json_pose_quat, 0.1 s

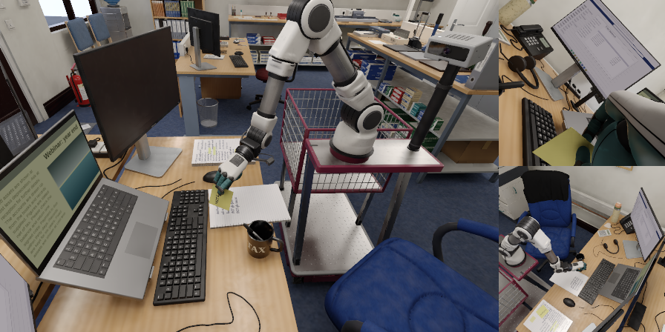R 532 -630 144, 24 -49 -84, 81 -37 45, 0, tips 18 41 106, 19 52 108, 7 44 63, -10 42 56. Camera 1135 -591 705, -80 7 -60, 6 100 4
{"arm": {"position": [0.532, -0.630, 0.144], "rotation": [0.285, 0.827, 0.484, -0.019], "gripper": 0.000, "thumb": [0.018, 0.041, 0.106], "index": [0.019, 0.052, 0.108], "middle": [0.007, 0.044, 0.063], "ring": [-0.010, 0.042, 0.056]}}

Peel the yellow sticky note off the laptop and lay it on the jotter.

{"arm": {"position": [0.502, -0.607, 0.121], "rotation": [0.282, 0.842, 0.460, 0.001], "thumb": [0.019, 0.048, 0.101], "index": [0.021, 0.044, 0.103]}}
